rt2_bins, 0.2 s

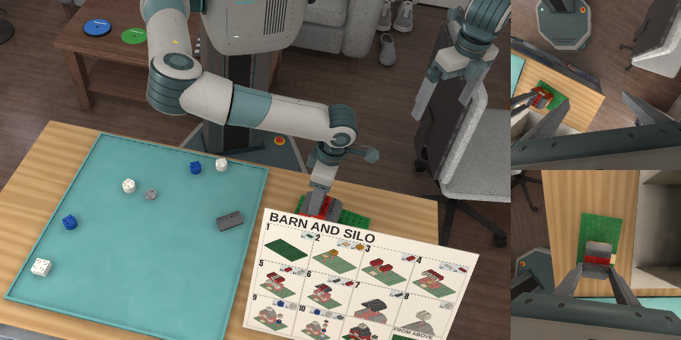R 622 27 102, 1 0 -100, 80 -59 1, 63. L 549 330 288, 0 0 -100, -15 99 0, 128. Base. Camera 1213 -349 1064, -58 20 -79, 26 96 6

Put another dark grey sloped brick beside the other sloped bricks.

0 128 128 127 128 128 128 150 128 128 128 128 128 128 0 128 128 128
